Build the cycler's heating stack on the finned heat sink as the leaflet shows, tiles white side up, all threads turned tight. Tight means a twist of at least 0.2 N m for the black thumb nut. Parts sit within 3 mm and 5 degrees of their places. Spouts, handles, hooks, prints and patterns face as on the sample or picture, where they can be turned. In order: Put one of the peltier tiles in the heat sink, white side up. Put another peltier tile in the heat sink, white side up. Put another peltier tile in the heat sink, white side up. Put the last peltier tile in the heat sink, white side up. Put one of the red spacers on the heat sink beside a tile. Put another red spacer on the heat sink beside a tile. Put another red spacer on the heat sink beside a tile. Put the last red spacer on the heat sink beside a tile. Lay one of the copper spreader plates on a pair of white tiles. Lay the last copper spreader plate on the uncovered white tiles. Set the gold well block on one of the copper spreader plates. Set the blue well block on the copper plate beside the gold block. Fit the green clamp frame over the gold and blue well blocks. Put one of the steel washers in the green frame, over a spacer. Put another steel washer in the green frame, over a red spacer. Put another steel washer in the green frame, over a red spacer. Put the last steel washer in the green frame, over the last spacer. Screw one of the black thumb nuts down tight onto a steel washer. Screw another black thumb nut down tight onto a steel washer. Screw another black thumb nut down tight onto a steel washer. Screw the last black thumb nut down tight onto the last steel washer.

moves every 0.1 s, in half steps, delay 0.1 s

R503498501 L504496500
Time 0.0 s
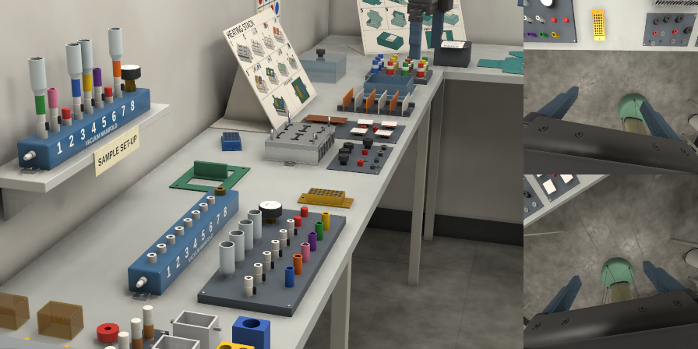C520 R666583803500600500550500587110e755544891 L582590681500600500550500587110e670520589

B501501500
L503496501 B503503501
B506507502
B510511504
B513514505
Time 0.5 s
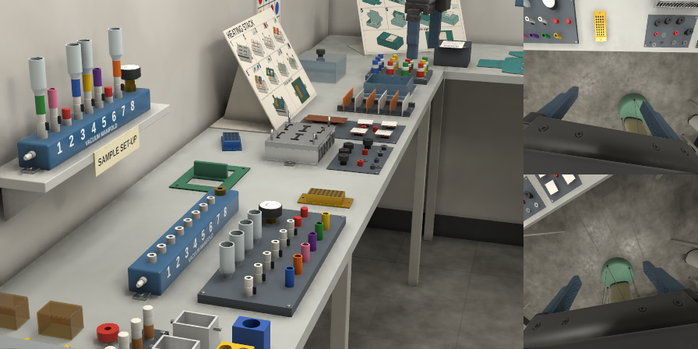C520 R662583801500600500549500587110e750544890 L579589678500600500549500587110e667520587

B516517506
B519520506
R505496502 B521523507
B524527509
B527529510
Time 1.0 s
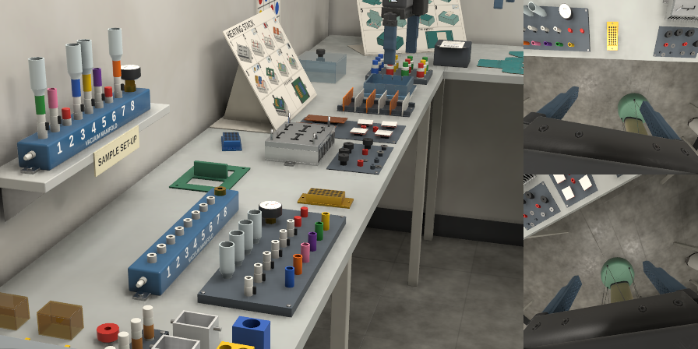C520 R645583793500600500547500588110e731544883 L565589667500600500547500588110e655520579

B529531510
B530533511
B532535511
B533536512
B534538512
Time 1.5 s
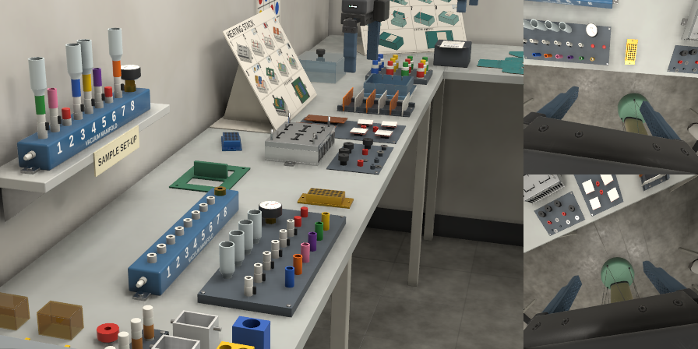C520 R618583778500600500543500590110e700544872 L543590649500600500543500590110e638520565

B535539513
B535539513
B536540513
B535538512
B534538513
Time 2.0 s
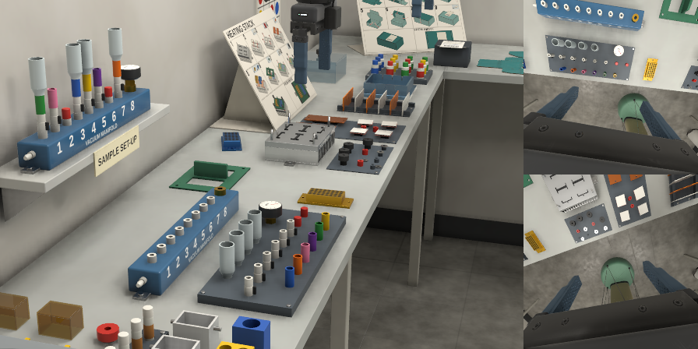C520 R588583759500600500538500592110e665544858 L519590627500600500538500592110e618520548

B534537513
B533536512
B532536511
B531534511
B530532511
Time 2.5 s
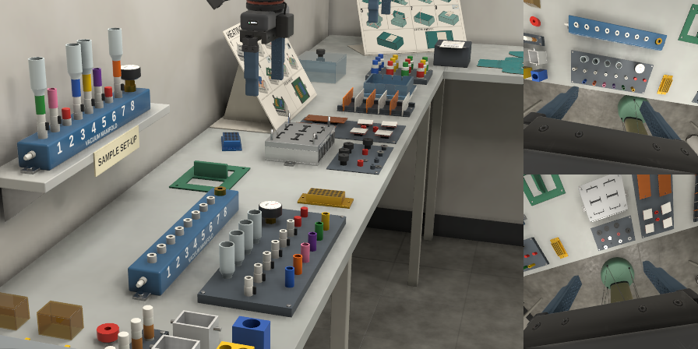C520 R561583741500600500534500594110e634544843 L498589606500600500534500594110e600520531

B527529510
B524527508
B522524507
B519521507
B516518506
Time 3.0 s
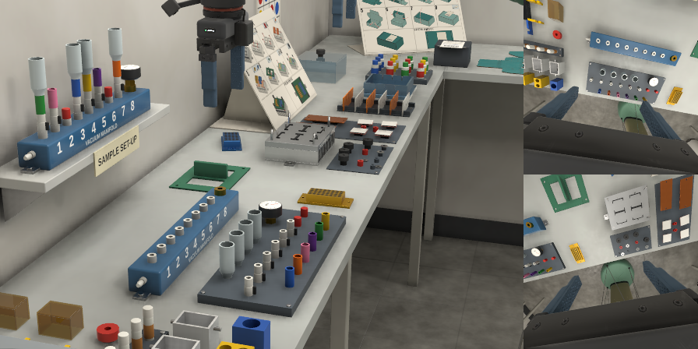C520 R542583727500600500531500595110e612544832 L484590591500600500531500595110e588519519

B514515505
B511511504
B507507503
B504504501
hold
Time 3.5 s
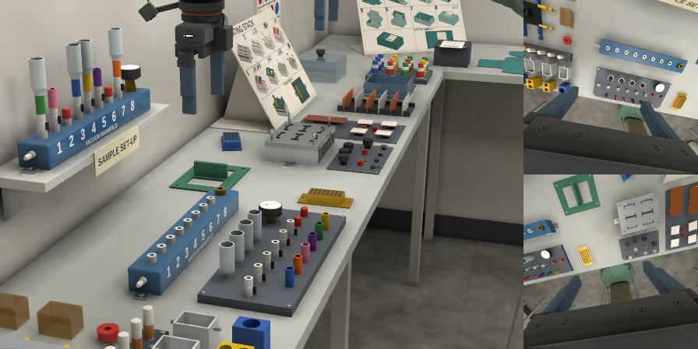C520 R535583722500600500530500595110e603544828 L478590584500600500530500595110e584519514

hold
hold
hold
hold
hold
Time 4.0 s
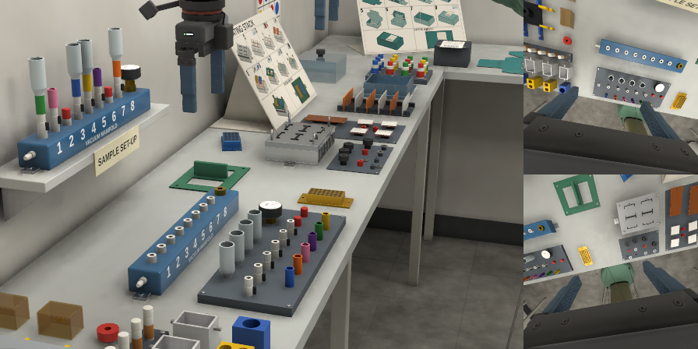C520 R535583722500600500530500595110e603544827 L478590584500600500530500595110e583520514

hold
hold
R510506510500500500460
R517518523500500500460
R525534541500500500460
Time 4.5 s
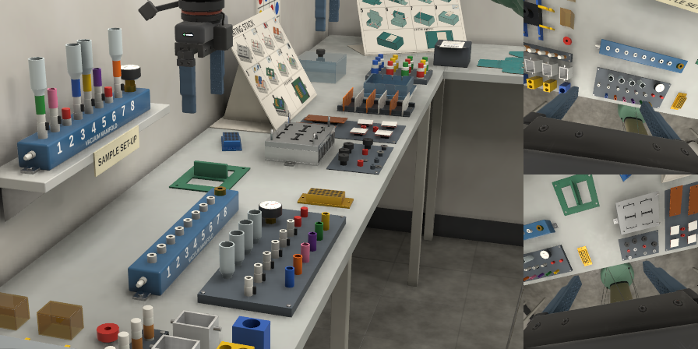C520 R536585724500600500530500595091e605546829 L478590584500600500530500595110e583519514

R535548556500500500461
R545558569e551546552
R548564574498502501500e562546555
R549566576e565548551
R548568574e564550547
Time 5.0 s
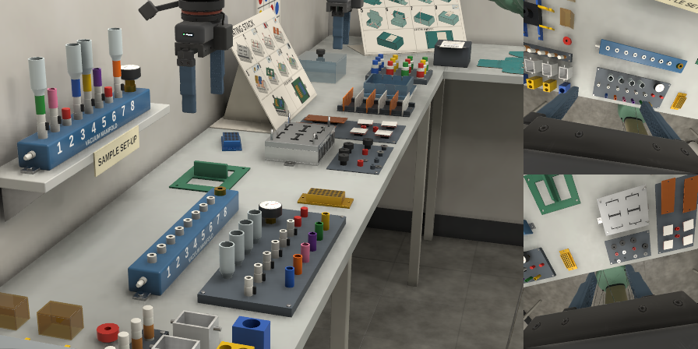C520 R547602742500600500531500595052e622557844 L478589585500600500530500595110e583520514

R547568573e567548543 L502498499
R545568573e570546541
R545568573500502500500
R548570574
R548572574
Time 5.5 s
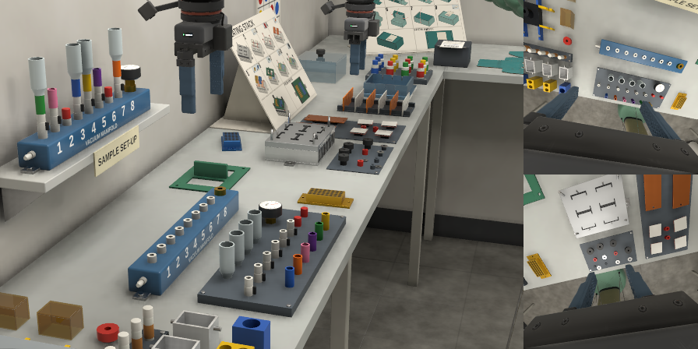C520 R559621762500600500532500595052e644570856 L478590584500600500530500595110e583520514

R546570571
R544570572e575536520
R546572571e579530519
R544570567500502500500
R543576570
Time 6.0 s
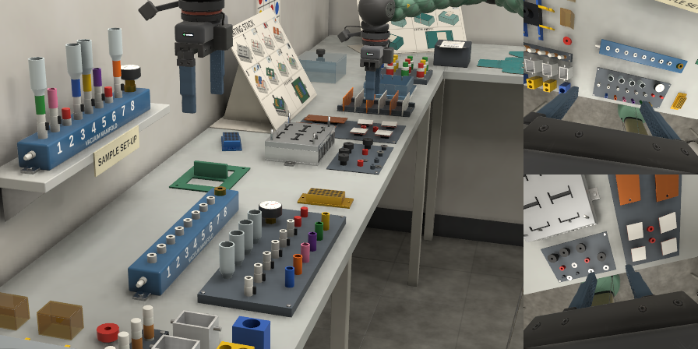C520 R571641781500600499532501595052e668579862 L478590584500600500530500595110e583520514

R537574564
R533566552
R528558542
R521544530
R511532517
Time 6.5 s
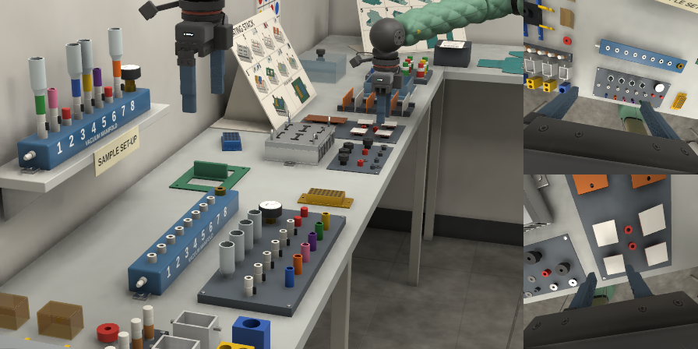C520 R579659795500600499532501595052e683586864 L478589585500600500530500595110e583520514

R506520506
R503508501
hold
hold
hold
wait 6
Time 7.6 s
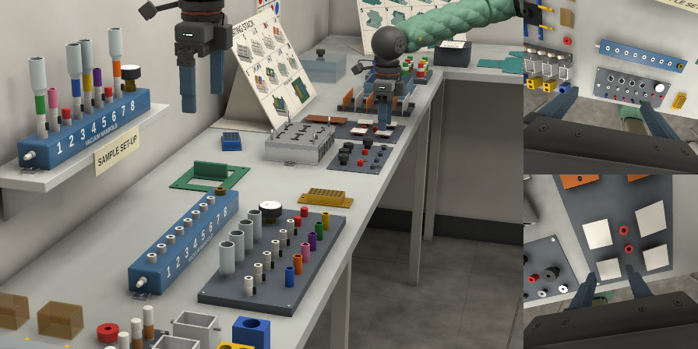C520 R579662796500600500532500595052e684587864 L478590584500600500530500595110e583520514

hold
R503496501
hold
R502496499
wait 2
R503508496
R502518495501502502500e481500499
R501520497
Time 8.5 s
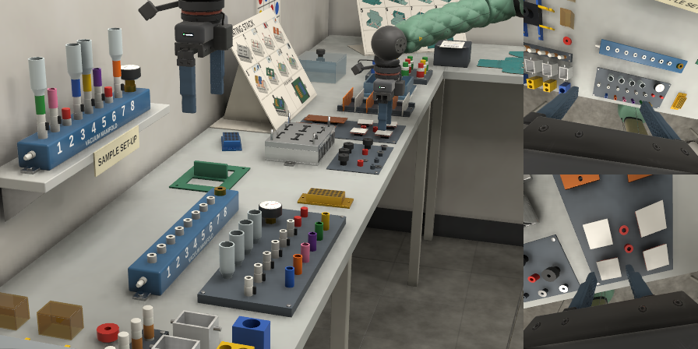C520 R579664795500600500533500595052e683587864 L478590584500600500530500595110e583520514

R502516499
hold
R503502501
R503498501500500500481
hold
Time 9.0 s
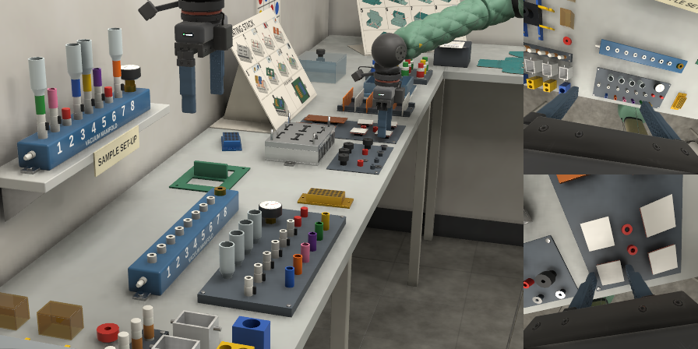C520 R579667795500600500533500594052e683587864 L478590585500600500530500595110e583520514

hold
hold
R502496499
R502486499500500500493
R499472498500500500504
R486452492
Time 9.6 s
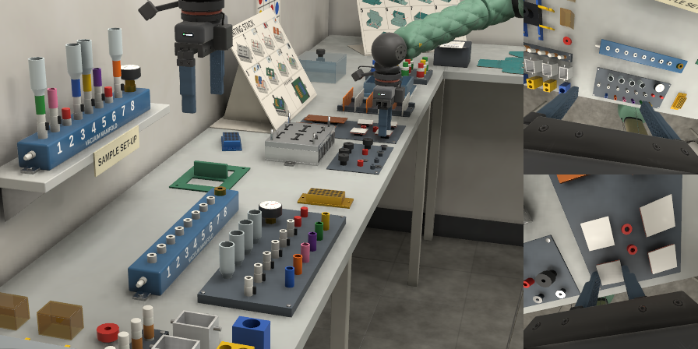C520 R579665795500600500533500594039e683587864 L478590585500600500530500595110e583520514

R469438481
R446442468
R427448458500498500500e398480490
R419460453e386482483
R418470449500498500500e386486478
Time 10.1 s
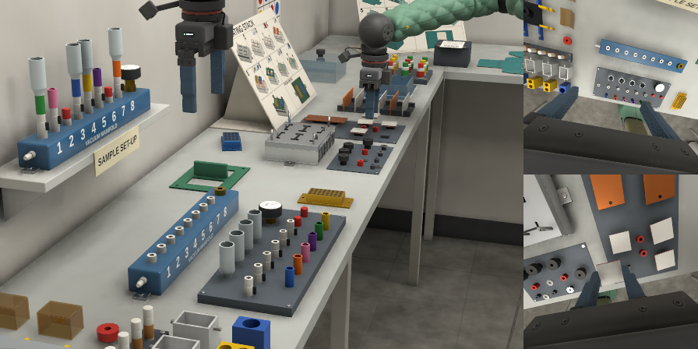C520 R565651787500600500532500595039e663582862 L478590585500600500530500595110e583519514

R417478448e385490474
R415480449e389492467
R413486450499498503500e388490461
R416496450e393500458
R413494450
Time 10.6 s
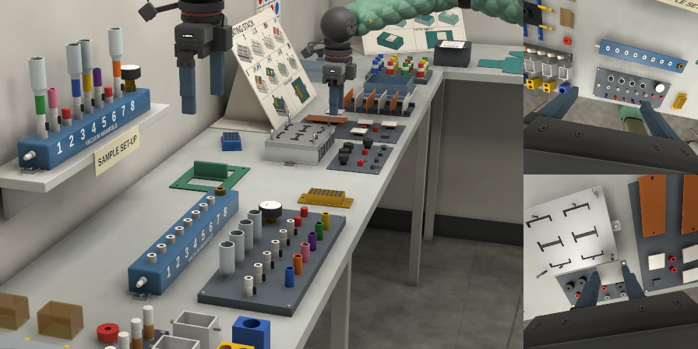C520 R541647773500600500531500595039e635579853 L478590584500600500530500595110e583520514

R413506450500498500500
R423512455
R433516461
R452524471
R470526482499498503500
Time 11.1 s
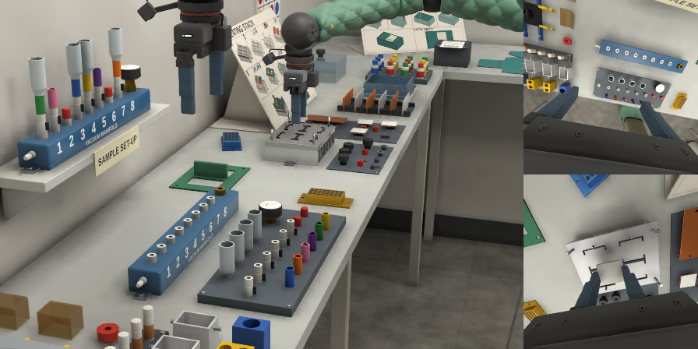C520 R519650760501600500530500595039e613581842 L478590584500600500530500595110e583520514

R485522493
R496516497
R503508501
hold
hold
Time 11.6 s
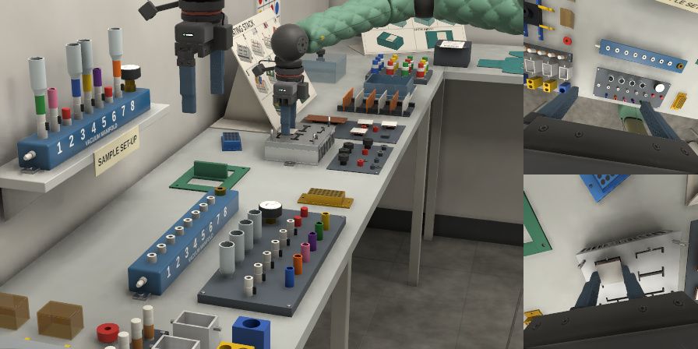C520 R516655758500600500529500596039e611583841 L478590584500600500530500595110e584520514

hold
hold
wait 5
R502502499
R502508499
R503508501
